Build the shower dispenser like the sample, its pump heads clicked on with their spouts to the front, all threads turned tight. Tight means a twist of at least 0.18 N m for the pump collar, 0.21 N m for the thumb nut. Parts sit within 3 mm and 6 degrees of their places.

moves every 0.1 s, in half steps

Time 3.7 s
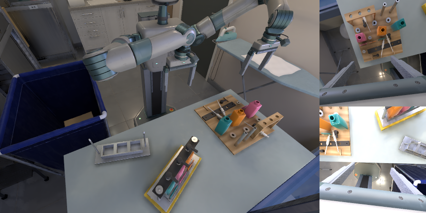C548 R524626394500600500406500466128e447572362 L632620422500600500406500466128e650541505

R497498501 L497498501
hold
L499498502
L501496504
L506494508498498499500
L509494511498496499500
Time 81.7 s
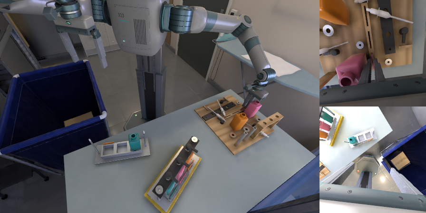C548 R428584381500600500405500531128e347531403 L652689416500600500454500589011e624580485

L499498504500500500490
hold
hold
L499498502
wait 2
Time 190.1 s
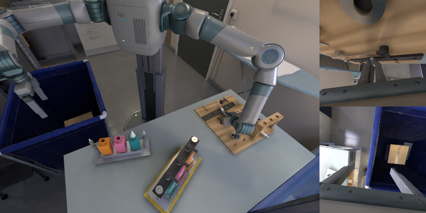C548 R350644372500600500454500589128e311567447 L612691405506556582403521493013e616579391

L470424471489506503500
L447414449482510503500
L427414428476514503500
L416418416473516504500
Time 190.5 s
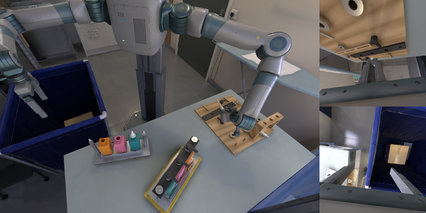C548 R350644373500600500454500589128e311567447 L604677396510565576402519497013e621571397

L410424409472518503500
L409426407469518505500
L406426408469518505500
L406426408469518505500e491480476
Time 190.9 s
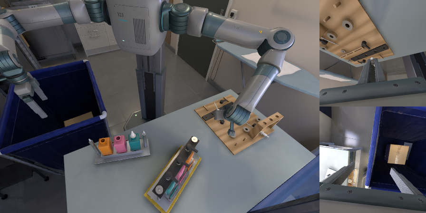C548 R350644372500600500454500589128e311567447 L592667383515575564402517503013e621568397

L402426413468518506500e483484467
L397424416468518506500e481482462
L393422421468518508500e478482459
L390422426468518508500
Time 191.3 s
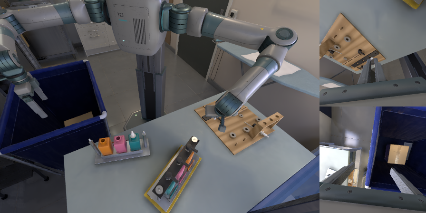C548 R350644372500600500454500589128e311567447 L574654368518587546402515511013e619565392

L390422430467518510500
L388422432467518510500
L387420433469518511500
L385420433469518511500
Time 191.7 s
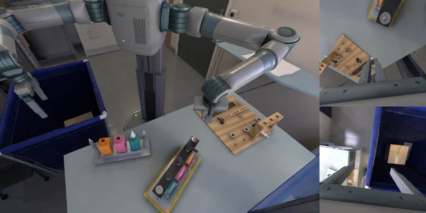C548 R350644373500600500454500589128e311567447 L556642356517594528402512518013e614562385

L384418437469520511500
L383418440468520513500e450466440
L376422447468520515500
L370430453468520515500
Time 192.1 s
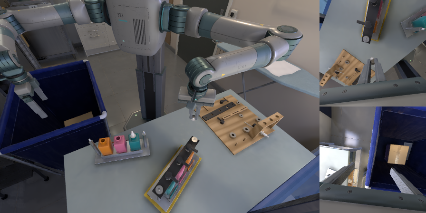C548 R350644372500600500454500589128e311567447 L539631348514598512404510526013e607557376

L362444459467520517500
L354456465467520518500
L348466469466522520500
L345472472466522520500
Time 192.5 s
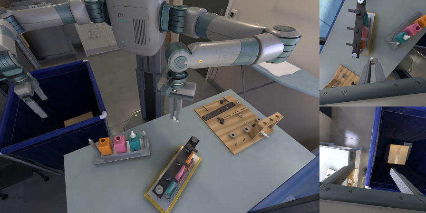C548 R350644373500600500454500589128e311567448 L517623341505600493407507535013e596554365

L346472477465522522500e416488437
L344472482467522523500e415490438
L344472489467522523500e410492441
L342474494469522524500e403496443
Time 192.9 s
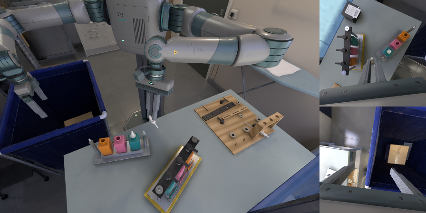C548 R350644373500600500454500589128e311566448 L489619337491596473411504546013e582552355

L342484501469522524500
L341496505471522524500
L348516509471522524500
L355532511474520523500
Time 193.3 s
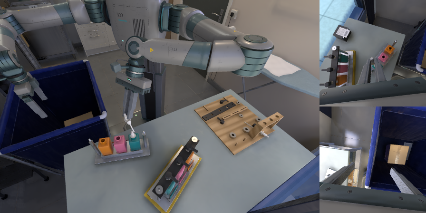C548 R350644373500600500454500589128e311567448 L467618337477590462416502554013e566554346

L380538513479516520500e414552468
L410536512484512516500
L446524510490508511500
L475512506
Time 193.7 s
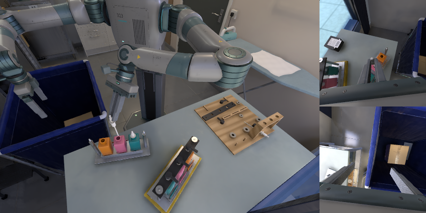C548 R350644373500600500454500589128e311567448 L450624339466583455421500561013e553561342

hold
hold
hold
hold
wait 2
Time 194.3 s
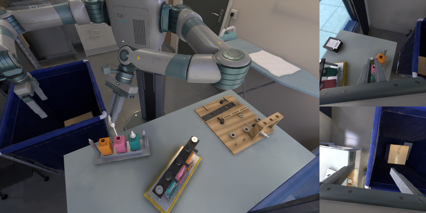C548 R350644373500600500454500589128e311567448 L449625339465582455421500561013e553562342

L504498501
L506498502
hold
hold
hold
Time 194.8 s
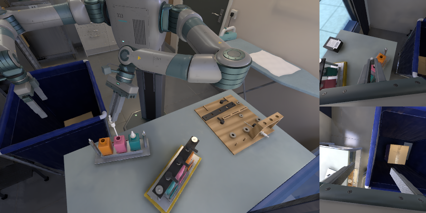C548 R350644373500600500454500589128e311567448 L450625339465582455421500561013e553562342

L502524501497500501500
L502552501
L502586501496500501500
L502602501497500501500e498578508
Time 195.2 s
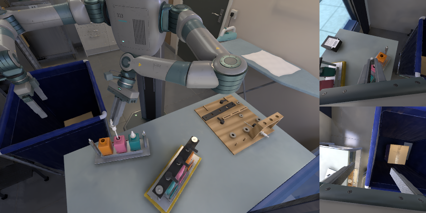C548 R350644373500600500454500589128e311567448 L449631339465582454421500561013e553568342

L503608503e499578510
L503602503e501570511
L503586503e501560511
L503568503e497546510
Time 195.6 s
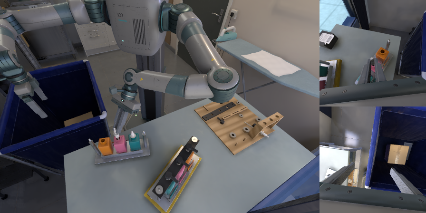C548 R350644373500600500454500589128e311567448 L450649339464581454421500561013e553579344

L503554503e499538508
L501546503e500530506
L501530503e499520504
hold
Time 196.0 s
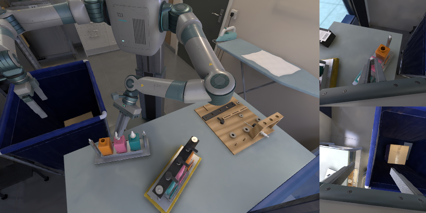C548 R350644373500600500454500589128e311567448 L450656339464581454421500561013e553584345

hold
hold
hold
L501504503
L501510503
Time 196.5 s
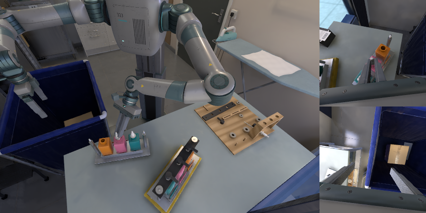C548 R350644373500600500454500589128e311567448 L450657339464581454421500561013e553585345

L501516503
L502516501
hold
L502506501500500500514
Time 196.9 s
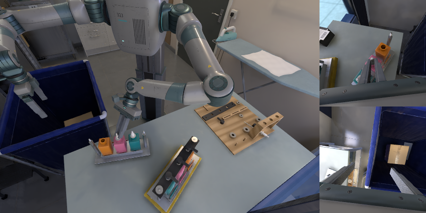C548 R350644373500600500454500589128e311567448 L449659339464581454421500561013e553587345

hold
hold
hold
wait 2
L503472503
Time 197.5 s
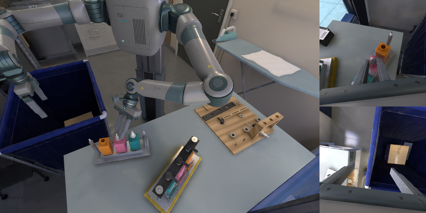C548 R350644373500600500454500589128e311567448 L449660339465581454421500561027e553587345

L506444502
L518414497500498500500e518440491
L539404492503496499500e535422495
L575416478506492496500
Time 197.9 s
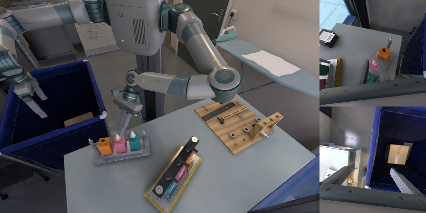C548 R350644373500600500454500589128e311567448 L453647338465582454420500560027e555580344

L609438469510488495532
L635460460511484493500
L647470458513482494500e628450553
L651474457513480492500e620454558
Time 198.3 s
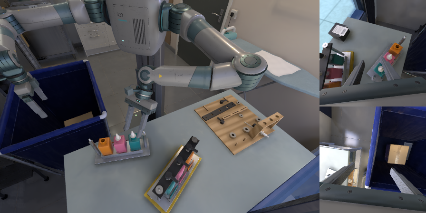C548 R350644373500600500454500589128e311567448 L473641331472585456415500553059e572570350

L650474459513480492500e618452564
L650474465513480492500
L651476470513482492500
L654482479515480492500
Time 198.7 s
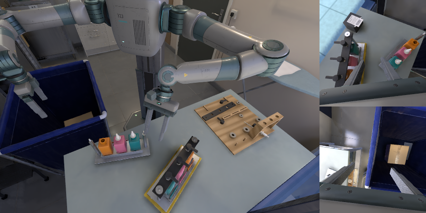C548 R350644373500600500454500589128e311567448 L496637325480590460410500544059e591564361

L656488486515480492500e595478584
L657492495515480492500
L657496501515480492500
L657498509515480492500
